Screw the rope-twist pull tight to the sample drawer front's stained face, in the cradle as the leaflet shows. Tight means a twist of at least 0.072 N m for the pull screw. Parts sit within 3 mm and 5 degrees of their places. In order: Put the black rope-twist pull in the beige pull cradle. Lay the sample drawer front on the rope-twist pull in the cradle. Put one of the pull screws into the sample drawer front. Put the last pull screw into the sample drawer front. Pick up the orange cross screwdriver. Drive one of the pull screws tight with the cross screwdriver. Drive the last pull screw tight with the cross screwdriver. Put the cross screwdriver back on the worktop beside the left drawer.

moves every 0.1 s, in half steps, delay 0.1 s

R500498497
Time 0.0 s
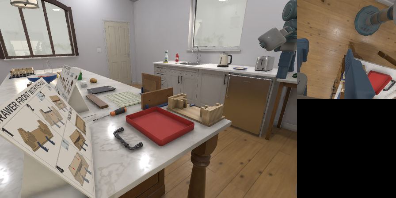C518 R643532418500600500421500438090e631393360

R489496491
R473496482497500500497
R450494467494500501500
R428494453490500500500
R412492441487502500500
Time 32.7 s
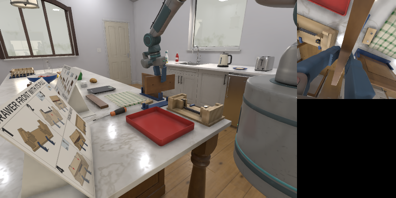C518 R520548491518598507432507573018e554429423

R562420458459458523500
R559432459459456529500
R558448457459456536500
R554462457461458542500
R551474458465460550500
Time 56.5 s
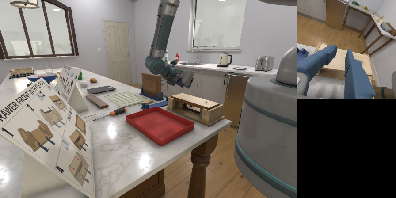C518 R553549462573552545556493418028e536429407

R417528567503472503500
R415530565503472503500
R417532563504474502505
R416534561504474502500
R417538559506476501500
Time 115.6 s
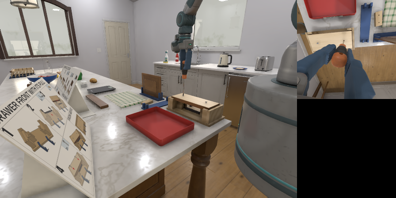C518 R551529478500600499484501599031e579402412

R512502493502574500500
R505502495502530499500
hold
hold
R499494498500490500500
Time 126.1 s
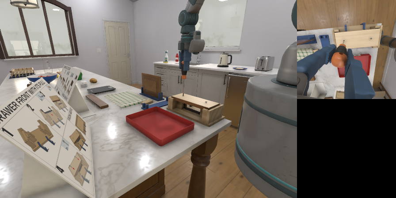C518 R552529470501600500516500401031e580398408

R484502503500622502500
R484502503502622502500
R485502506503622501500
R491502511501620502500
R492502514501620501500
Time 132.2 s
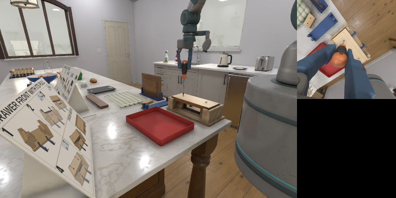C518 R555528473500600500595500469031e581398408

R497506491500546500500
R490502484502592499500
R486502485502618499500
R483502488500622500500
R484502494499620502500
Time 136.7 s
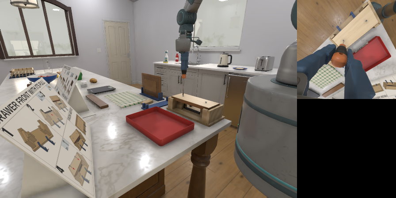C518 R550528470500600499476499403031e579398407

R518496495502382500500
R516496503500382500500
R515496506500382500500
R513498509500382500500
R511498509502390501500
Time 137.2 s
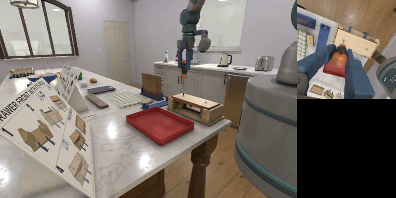C518 R554528471500600499573499432031e581398408

R505496506500430500500
R502496499502472499500
hold
hold
R499496496
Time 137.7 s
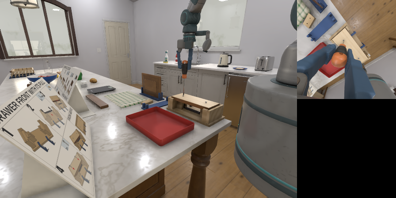C518 R555528472501600500595499468031e581398408

hold
hold
R500496500
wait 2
R499498496500498500500
hold
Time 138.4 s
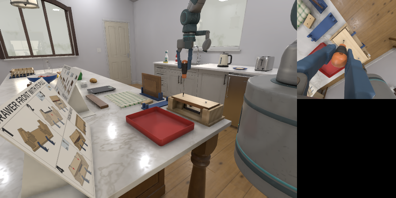C518 R555528472501600500595499468031e581398408

hold
R499498498
R499502498
R501508497
R498508494500526500500
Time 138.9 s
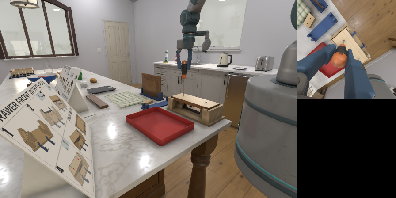C518 R555528472501600500595499469031e581398408

R495504491500572500500
R490500487500608500500
R489500486501620502500
R489502488501604501500
R501498498500500500500
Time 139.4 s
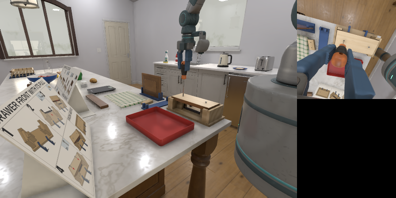C518 R553529470501600500548500413031e580398408

hold
hold
hold
hold
R498498496501502498500
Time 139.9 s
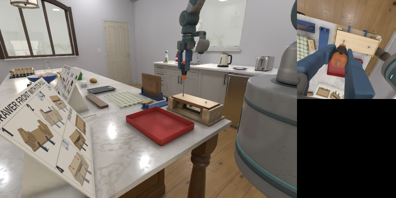C518 R553529471500600500557499418031e580398408

R498498496501510498500
R499496497500516500500
R499496497500512500500
R499494497
R499490497
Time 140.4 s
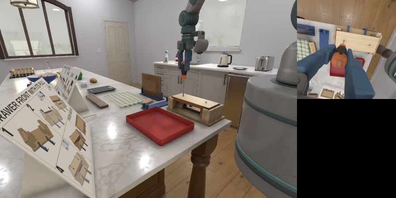C518 R553529470501600499550499413031e580398408

R499486497
R499484497
R500484496
hold
hold
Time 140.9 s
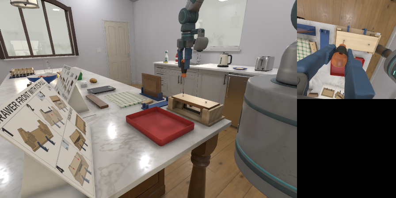C518 R553526470501600500550499413031e580397407

R501496498
hold
hold
R500498496502502501500
R500502496
R500508496
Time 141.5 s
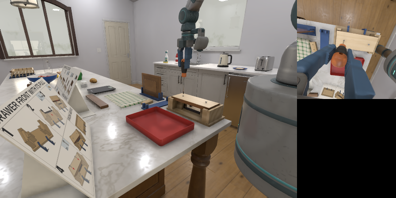C518 R553526470501600500549499413031e580397406

R500510496
R499510497
R499506497500504500500
R499504497500514500500
R499500497500520500500
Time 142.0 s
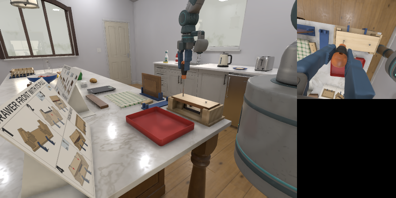C518 R553529470501600500548500412031e580398408

R497498496500522500500
R497498497500518500500
R499498497
hold
hold
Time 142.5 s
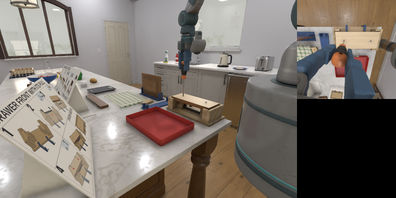C518 R552529470501600500535499406031e579398408

R501498498500488500500
R503498499500476500500
R503498499500480500500
R503496495502492501500
R503492495502498501500
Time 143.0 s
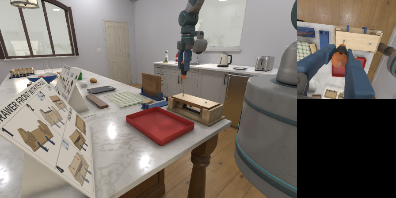C518 R553529470501600499546499411031e580398408

R502486496
R501482498
R499484497
R499488497
hold
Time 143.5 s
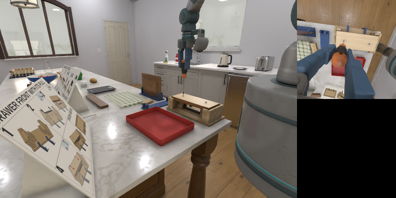C518 R553527470501600500546500411031e581397407

hold
hold
hold
R515496480500484500500
R531496462500468500500
R547494441502460501500
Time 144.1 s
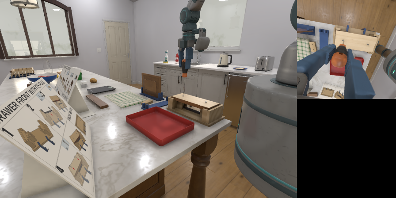C518 R555526468501600500553500415031e581396406

R551492433500460500500
R554492430498460499500
R556492429499460499500
R557494426500460500500
R555494428500460500500
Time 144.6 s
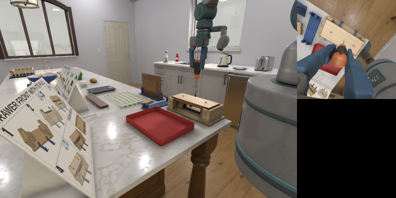C518 R568525452500600501580500440031e588388395

R544494442499460498500
R536494455499464498500
R519496475499476498500
hold
R501498497
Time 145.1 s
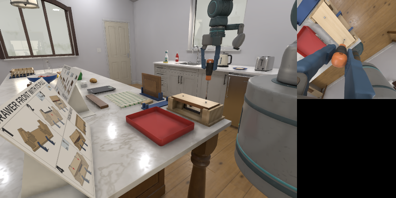C518 R577525440500600501594500465031e594383387

hold
hold
R500496496
hold
hold
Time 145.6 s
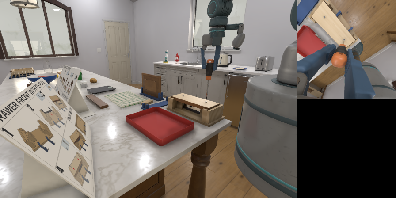C518 R577525440500600500594500465031e594383387

R499498498
R501498502
R502500506
R503504503
R502506499
R501508497
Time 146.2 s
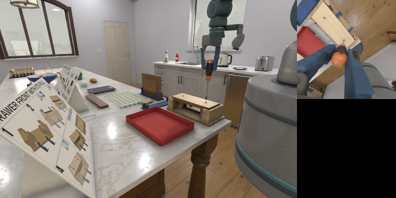C518 R578525441500600500594500465031e594384388

R499508498
R499508498
R499508498
R500508496
R500496496
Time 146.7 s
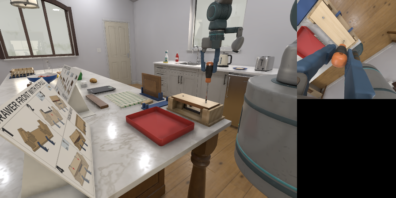C518 R578528442501600500594499465031e593385390

hold
hold
hold
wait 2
R499498498
R499500498500506500500
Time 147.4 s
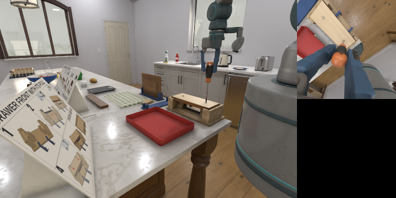C518 R578528441500600500594500465031e593385390

R498500494500532500500
R494500491500562500500
R491500491500580500500
R492500488501584502500
R492500491501582501500
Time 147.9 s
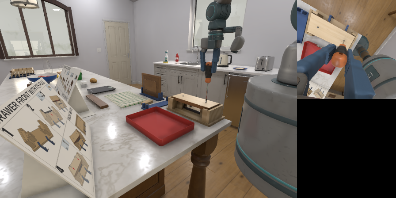C518 R577528440501600500569499428031e593385390

R489500491502582501500
R486500496500582500500
R486500498500582500500
R490500498501582502500
R490500501502584502500
